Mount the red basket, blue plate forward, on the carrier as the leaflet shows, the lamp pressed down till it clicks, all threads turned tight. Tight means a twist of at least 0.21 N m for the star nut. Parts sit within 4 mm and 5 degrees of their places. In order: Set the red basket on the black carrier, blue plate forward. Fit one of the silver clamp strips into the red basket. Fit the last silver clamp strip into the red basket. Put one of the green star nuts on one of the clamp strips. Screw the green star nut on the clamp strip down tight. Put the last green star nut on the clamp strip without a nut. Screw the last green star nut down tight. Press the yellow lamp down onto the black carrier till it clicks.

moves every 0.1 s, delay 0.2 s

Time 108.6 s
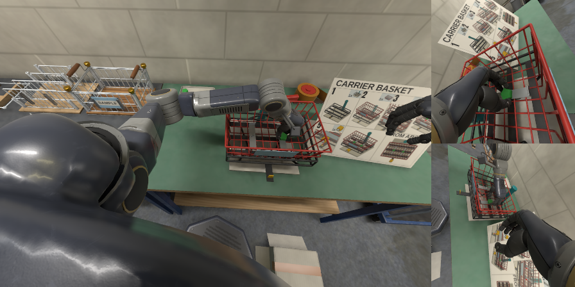C558 R622586313500600500426500567030t515524624i521570625m504569625r487570622l473572609e628570232 L567626340500600501403500477024t515474625i525435626m506435625r490460566l479461560e464588339 E528558

Lt504458480i496522492m500518492r500500497l501499497
Lt504459480r500500497l501500498
Ll500500498
L499503499500504501500r500500497l500500498
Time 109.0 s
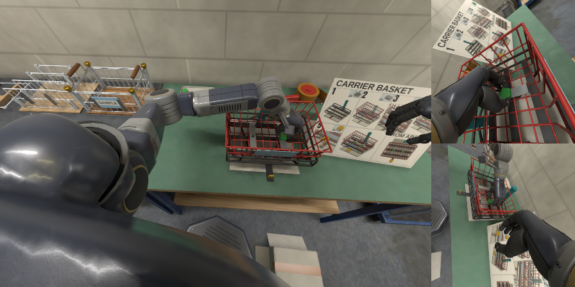C558 R622586313500600500426500567030t515524624i521570625m504569625r487570622l473572609e629570232 L567627340500600500402500481021t516472624i524435626m505435624r490460562l479460556e464589339 E528558

L499503499500513501500
L499503499499519501500i497523491r500499497l500499498
L499503498499520501500
L499503497500521501500t499460481l500499498
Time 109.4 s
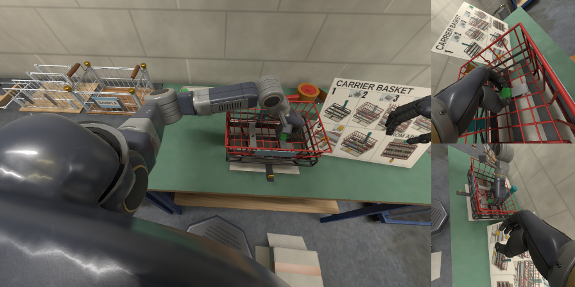C558 R622586313500600500426500567030t515524624i521570625m504569625r487570622l473572609e628570232 L567627341500600501400500493021t519472624i524434626m506435624r491460559l479460554e464588339 E528558

L499503496500522500500t496460480m500516493r499499498e508497501
L499503495499522501500
L498503495499522501500t492460481r499499499l500499499
L498503495499522501500
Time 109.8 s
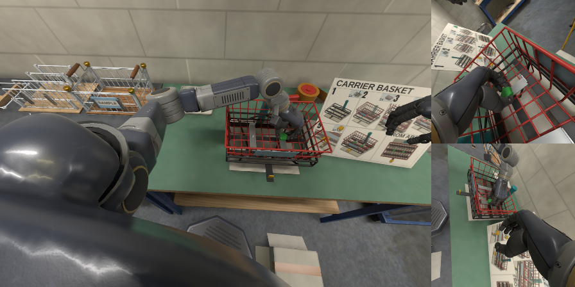C558 R622586313500600500426500567030t515524624i521570625m504569625r487570622l473572609e628570232 L567627341500600501403500523020t524471624i525434626m506437624r490459557l479459551e467587339 E528558

L498503495499522501500t490460481r500498499
L498503495499519501500
L498503495500511501500t488460480
hold
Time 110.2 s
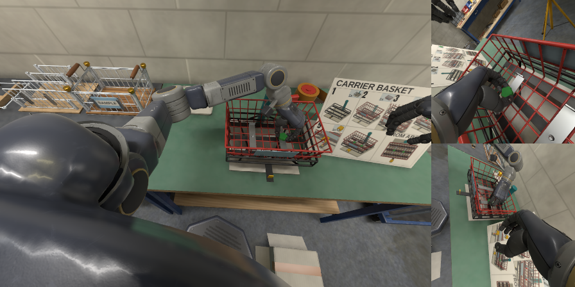C558 R622586313500600500426500567030t515524624i521570625m504569625r487570622l473572609e628570232 L567627341500600500414500550020t524471624i525434626m505437624r490457556l478458551e472586339 E528558

hold
L499499499500500500500t486460480m501514494
hold
hold
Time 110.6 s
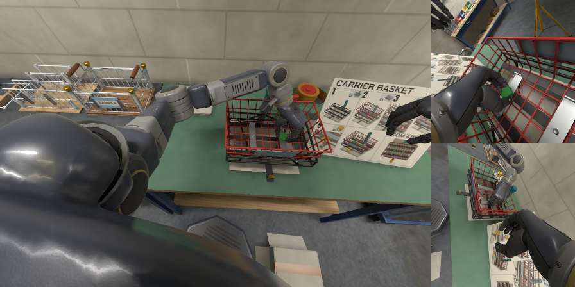C558 R622586313500600500426500567030t515524624i521570625m504569625r487570622l473572609e628570232 L567627341501600501416500554020t524471624i525434626m505437624r490457556l478458551e472586339 E528558

hold
Lt492471489i497516495m500509496
Lt497493498i499504499m500502499
Lt500501500i500499500m500499500
L499500499t500502500i500498500m500497500
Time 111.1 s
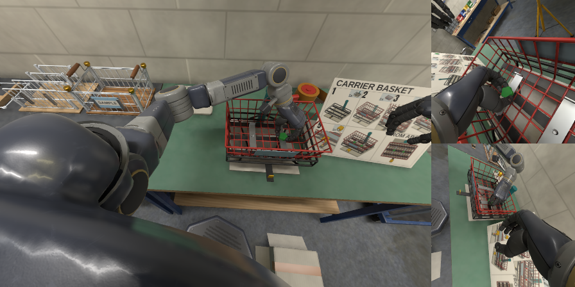C558 R622586313500600500426500567030t515524624i521570625m504569625r487570622l473572609e628570232 L567626341501600501415500553021t523471624i525433626m505437625r490457556l478458551e472586339 E528558

Lt499503500i500497500m500496501
Lt498505500i500495500m500494501r500501501l500500501
Lt494512500i500490500m501488501r500502504l500502504
Lt493510500i499492499m501490500l500501503
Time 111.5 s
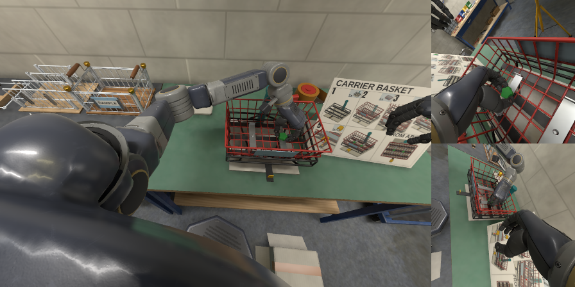C558 R622586313500600500426500567030t515524624i521570625m504569625r487570622l473572609e628570232 L567627341500600501416500554027t524475624i525431626m505434625r490457556l478458551e473586339 E528558

Lt494506500i499496499r500501506l501502505
Lt496501500l500500503
Lt498499500l500500503
Lr500500502l500500502
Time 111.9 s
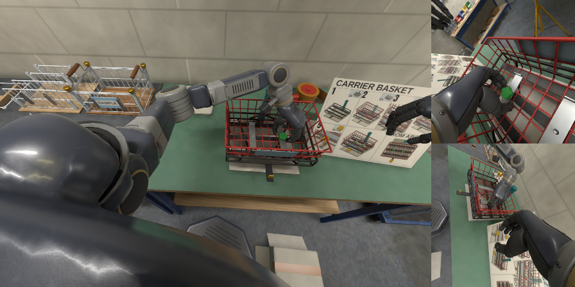C558 R622586313500600500426500567030t515524624i521570625m504569625r487570622l473572609e628570232 L567627341500600501416500554046t517485624i524423625m506423625r490459561l478460555e473586339 E528558

L498497499t499499500r500500502
L496492499499500501500r500500502l501500501
L492486500499498501500r500500502l501500501
L485477506500491500500
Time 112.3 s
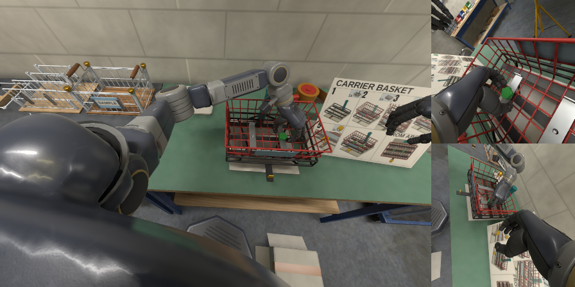C558 R622586313500600500426500567030t515524624i521570625m504569625r487570622l473572609e628570232 L567625341500600500416500554045t515484624i524423625m506423625r490459564l478460558e473585339 E528558

L478470513500485500500r500501501
L471466519500480499500l500501501e468488506
L466467523500478499500e462488504
L462470525500478500500e464488502
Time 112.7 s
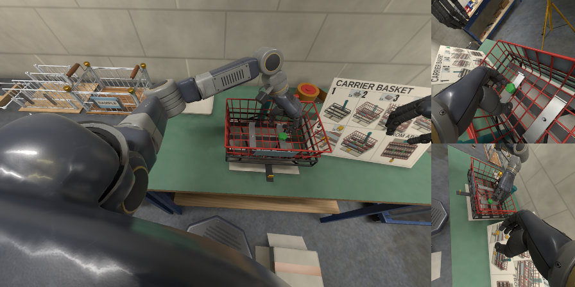C558 R622586313500600500426500567030t515524624i521570625m504569625r487570622l473572609e628570232 L558613346500600500406500535045t515484624i524423625m506423625r490460566l479460559e462582342 E528558

L461473526500478500500
L461478528500478500500
L461483530500478500500
L460488532500477500500e469494493
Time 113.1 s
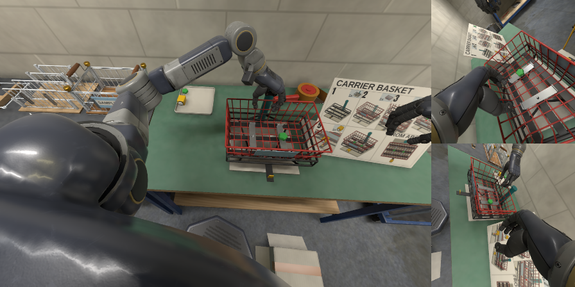C558 R622586313500600500426500567030t515524624i521570625m504569625r487570622l473572609e628570232 L541601358501600501400501502045t515484624i524423625m506423625r490460566l478461560e446578341 E528558

L460494533500477500500e471495492
L460500535500477500500e475498491
L461505535501477500500
L462510535501477501500
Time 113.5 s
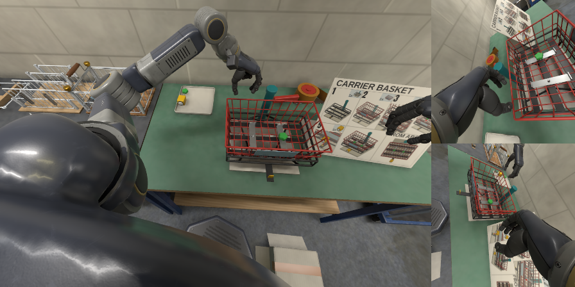C558 R622586313500600500426500567030t515524624i521570625m504569625r487570622l473572609e628570232 L524598374501600500406501466045t515484624i524423625m506423625r490460566l478461560e432576337 E528558

L463514534500478501500
L464517534500479500500e488504492
L465520534500479500500
L465521534501479500500
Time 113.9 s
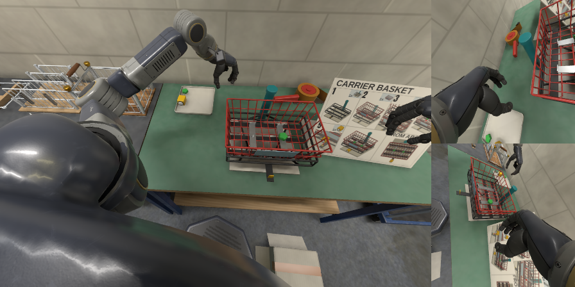C558 R622586313500600500426500567030t515524624i521570625m504569625r487570622l473572609e628570232 L507604389500600501423500437045t515484624i524423625m506423625r490460566l478461560e425579332 E528558

L466522534501479500500
L467522534500480501500e500503499
L468521534500480501500
L469521535501480500500
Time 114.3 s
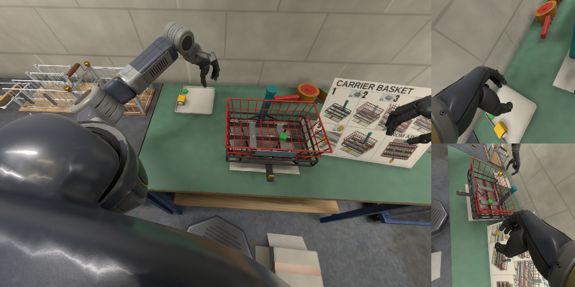C558 R622586313500600500426500567030t515524624i521570625m504569625r487570622l473572609e629570232 L492614405500600500447500415045t515484624i524423625m506423625r490460566l478461560e423582330 E528558

L469522534501480500500
L467524532500480500500e509501505
L466525530500480500500
L465528525501479500500
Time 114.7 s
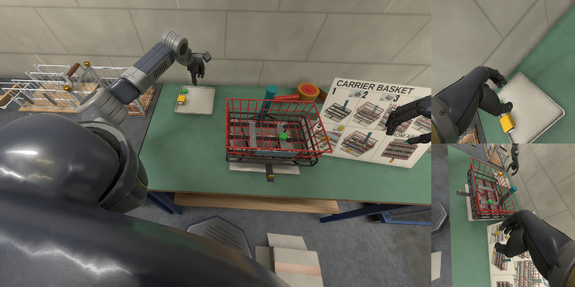C558 R622586313500600500426500567030t515524624i521570625m504569625r487570622l473572609e629570232 L478625420500600500476499403045t515484624i524423625m506423625r490460566l478461560e426583331 E528558

L467530519501479500500
L472529513501482501500
L478526507501487501500
L487520503501492500500
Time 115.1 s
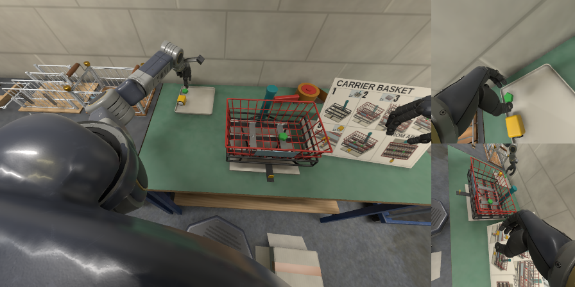C558 R622586313500600500426500567030t515524624i521570625m504569625r487570622l473572609e629570232 L463638430499600500506500400045t515484624i524423625m506423625r490460566l478461560e430586332 E528558

L494513500500496500500
L498505499
hold
hold
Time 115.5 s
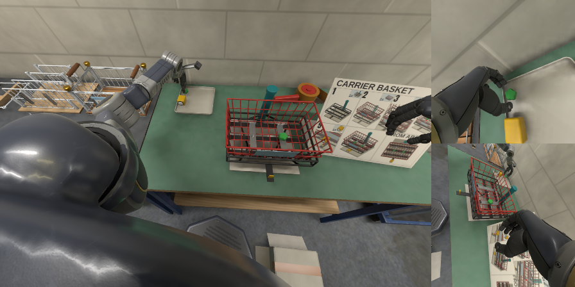C558 R622586313500600500426500567030t515524624i521570625m504569625r487570622l473572609e629570232 L459645431499600500514500401045t515484624i524423625m506423625r490460566l478461560e432588332 E528558

hold
hold
L501499499
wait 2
L500504499t500498500i500501500m500501500
L500510498501499499500t500490500i500510500m500510500e502501500
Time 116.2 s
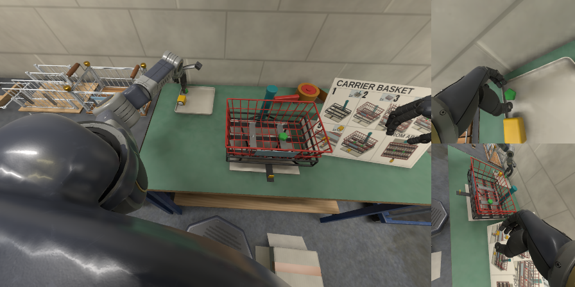C558 R622586313500600500426500567030t515524624i521570625m504569625r487570622l473572609e629570232 L460645431499600500513500401045t515484624i524423625m506423625r490460566l478461560e432588332 E528558

L501512498t500488500i500512500m500512500
L500511498t500489500i500512500m500512500
L501506498t500495500i500504500m500501500
Lt500495498i499501499m500501498r500500499l500500499
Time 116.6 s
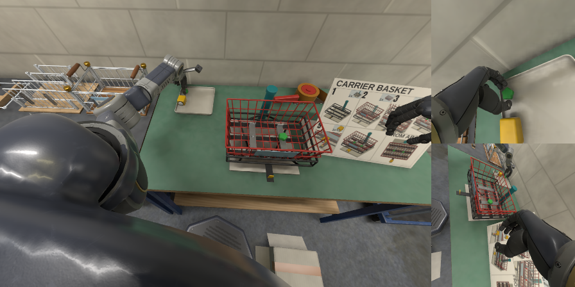C558 R622586313500600500426500567030t515524624i521570625m504569625r487570622l473572609e629570232 L460649431500600501514501401027t515475625i524432625m506432625r490460566l478461560e432590332 E528558

Lt501488496i499503498m500504497r500500497l501500497
Lt502485495i498506498m500507497
Lr500500497l501499497
Lt501486496i499508498m500508498r500500497l501499497
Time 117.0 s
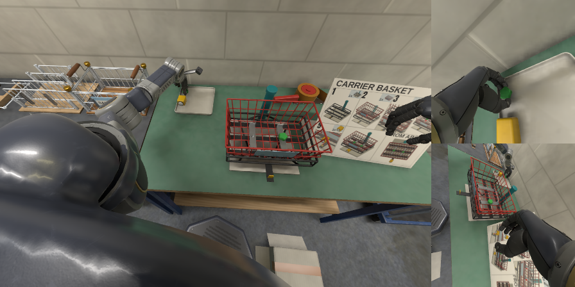C558 R622586313500600500426500567030t515524624i521570625m504569625r487570622l473572609e628570232 L460650431500600501514501401024t515473624i524433625m506433624r490460564l479461558e433590332 E528558

Li499509498
L499498499t501487497r500500497l500500498
L501491498500501500500r500500497l500500498
L504483496500502500500
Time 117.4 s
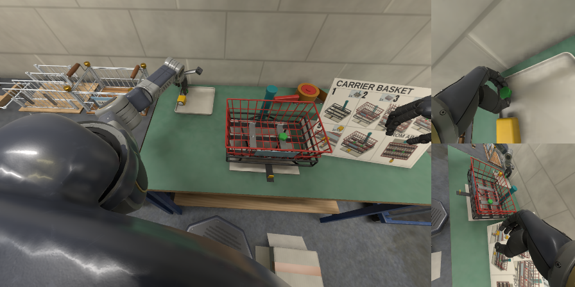C558 R622586313500600500426500567030t515524624i521570625m504569625r487570622l473572609e629570232 L460650431500600501514501401023t515472623i524433625m506433625r490460561l479460554e432590331 E528558

L510473492500505500500
L517466486500508500500t501485496i499507498r500499498l500499499
L524463479500511500500
L529464473500514500500e487492497
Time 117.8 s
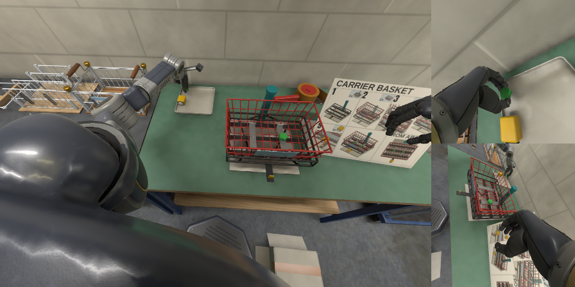C558 R622586313500600500426500567030t515524624i521570625m504569625r487570622l473572609e629570232 L463641428500600501509501400024t515473624i524434625m506434625r490460559l479460553e429588330 E528558

L530466468500515500500t502485496r499499499l500499499e487491497
L529469465499514500500e489493496
L528470463499514500500e491494497
L528471462499514500500r500498499e493494498
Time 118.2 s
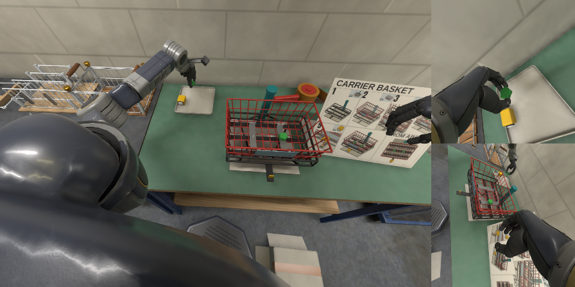C558 R622586313500600500426500567030t515524624i521570625m504569625r487570622l473572609e629570232 L476626416500600501488501401023t515473624i524434625m506434625r490459557l478459552e422585328 E528558

L529471462499514499500e496493500
L530471462500515499500e498491502
L530472462500515500500
L530473462499515500500
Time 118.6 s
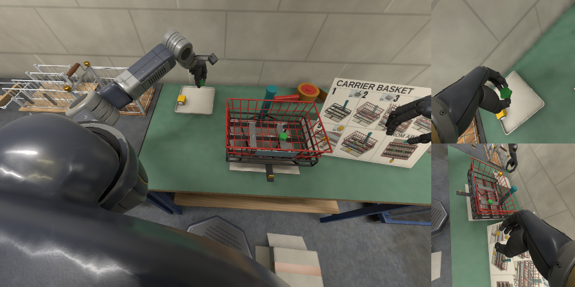C558 R622586313500600500426500567030t515524624i521570625m504569625r487570622l473572609e629570232 L489613400500600501467501405023t515473624i524434625m506434625r490457556l478458551e419582327 E528558

L531474461499515500500
L531477460500515500500e507489509
L531482459500515500500e508490509
L532487458499515500500e513494510
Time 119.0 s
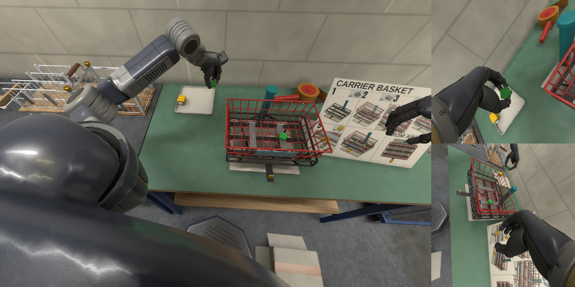C558 R622586313500600500426500567030t515524624i521570625m504569625r487570622l473572609e629570232 L502602383500600501446501416023t515473624i524434625m506434625r490457556l478458551e421578330 E528558

L533497458499516500500e515500509
L533508458499516500500e514505507
L532517460500515499500e516510505
L531523463500515499500e517514504
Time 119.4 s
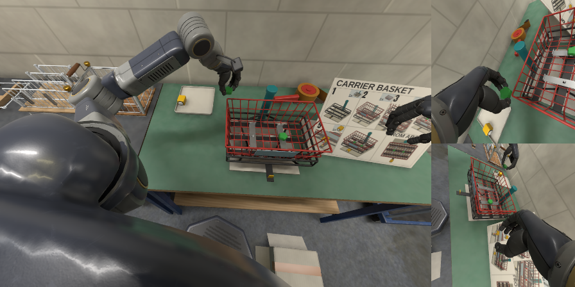C558 R622586313500600500426500567030t515524624i521570625m504569625r487570622l473572609e628570232 L517598365500600501428500431023t515473624i524434625m506434625r490457556l478458551e427577334 E528558

L531528466499515500500e519518503
L529531469500514500500e519517502
L525531474500512500500e515516500
L519529480500509499500e512515498
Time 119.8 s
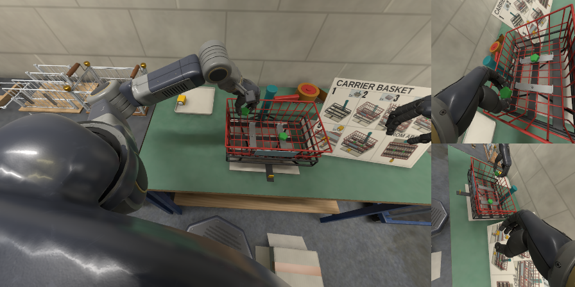C558 R622586313500600500426500567030t515524624i521570625m504569625r487570622l473572609e628570232 L532610349500600500414500449023t515473624i524434625m506434625r490457556l478458551e435584336 E528558

L510522488500505499500
L504515495500502500500
L500508499500501500500
L499502499
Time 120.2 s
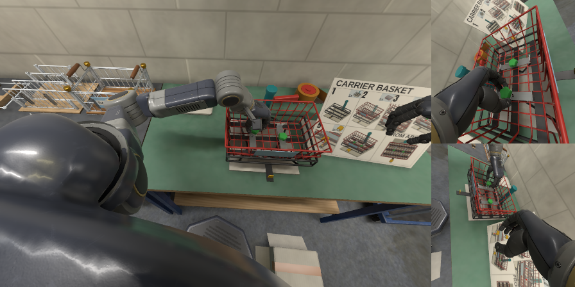C558 R622586313500600500426500567030t515524624i521570625m504569625r487570622l473572609e628570232 L539621342500600500409500459023t515473624i524434625m506434625r490457556l478458551e438589335 E528558

hold
hold
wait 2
L498500500
hold
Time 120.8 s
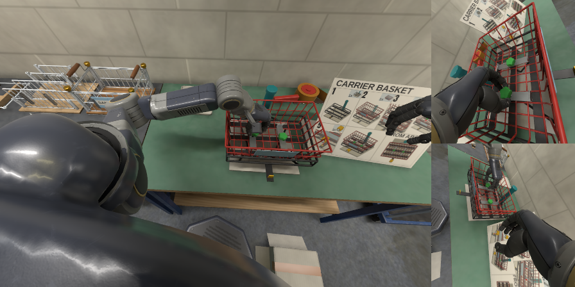C558 R622586313500600500426500567030t515524624i521570625m504569625r487570622l473572609e628570232 L539622342500600500408500460023t515473624i524434625m506434625r490457556l478458551e438589334 E528558

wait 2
L499500500
L499501500500500501500
L499502500499500502500
L500501499499500502500
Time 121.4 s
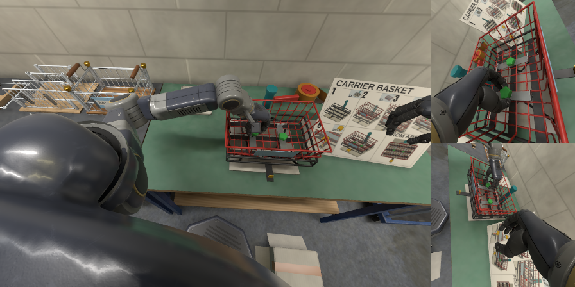C558 R622586313500600500426500567030t515524624i521570625m504569625r487570622l473572609e628570232 L539623342500600500408500460023t515473624i524434625m506434625r490457556l478458551e438589334 E528558

L500501499
L499503500
L499504500
L499503499
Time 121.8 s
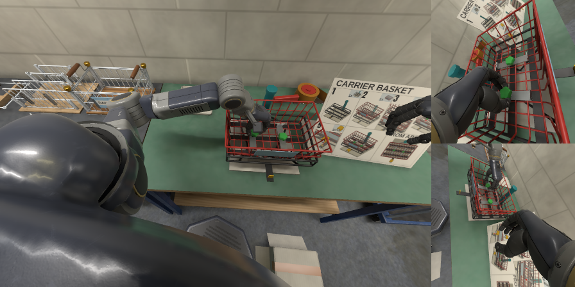C558 R622586313500600500426500567030t515524624i521570625m504569625r487570622l473572609e628570232 L539624342498600499408498460023t515473624i524434625m506434625r490457556l478458551e439589335 E528558

L499503499
L499502499
L499502499
L499502499
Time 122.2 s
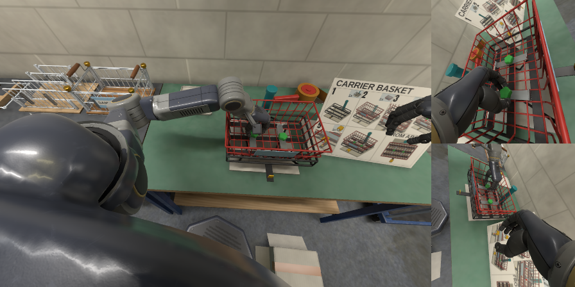C558 R622586313500600500426500567030t515524624i521570625m504569625r487570622l473572609e628570232 L539625342498600500408498460023t515473624i524434625m506434625r490457556l478458551e439590334 E528558

L499502500
hold
L499502499
L499503499
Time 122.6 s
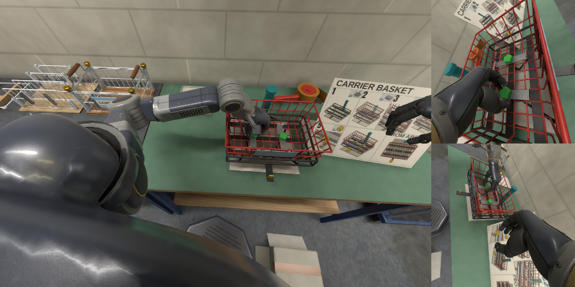C558 R622586313500600500426500567030t515524624i521570625m504569625r487570622l473572609e628570232 L539626342498600500408498460023t515473624i524434625m506434625r490457556l478458551e439590334 E528558

L499500500500500500500
hold
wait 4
L500500499500507500500
L500500499500515500500
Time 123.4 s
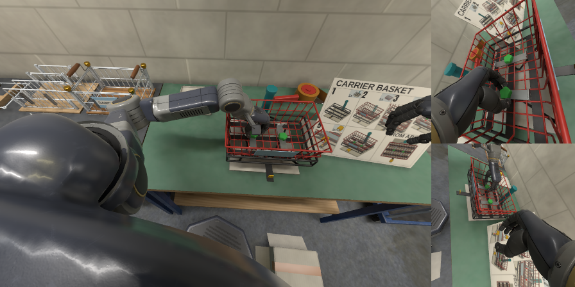C558 R622586313500600500426500567030t515524624i521570625m504569625r487570622l473572609e628570232 L539626342498600500408498460023t515473624i524434625m506435624r490457556l478458551e439591334 E528558

L500500499500518500500
L500500499500517500500
L500500499500510499500
Lm500505499
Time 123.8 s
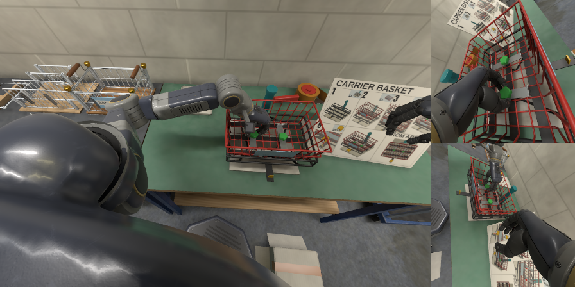C558 R622586313500600500426500567030t515524624i521570625m504569625r487570622l473572609e629570232 L539626342498600500402498480023t516473624i524434625m506435624r490457556l478458551e438589334 E528558

L499500499500501500500
hold
L500500499
Lt500488497i499505499m500504499
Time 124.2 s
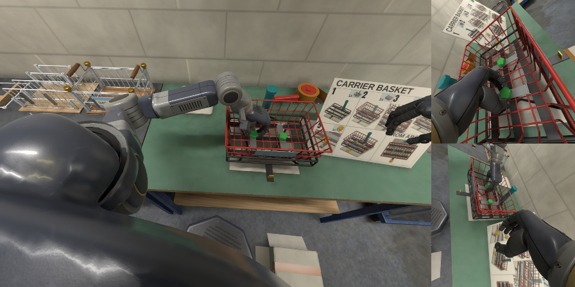C558 R622586313500600500426500567030t515524624i521570625m504569625r487570622l473572609e628570232 L539626342498600500401498486024t516473624i524434625m506434625r490457556l478458551e437589334 E528558

Lt500496499i500502500m500501500
Lt500501500i500499500m500499500
Lt500502500i500498500m500498500
Lt500502500i500497500m500497500
hold
Lt500501500i500499500m500498500
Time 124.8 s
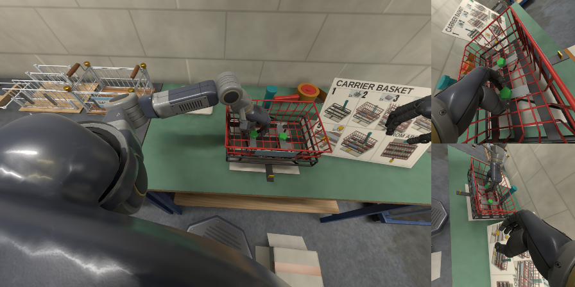C558 R622586313500600500426500567030t515524624i521570625m504569625r487570622l473572609e628570232 L539626342498600500401498486029t516476624i524432625m506432625r490457556l478458551e438589334 E528558

hold
hold
L499499498500504500500i500499500m500499500r500501504l500501501
L499500498500508499500m500498500l501502505
L500500498500509498500t499501500r500502507l500501504e500498501
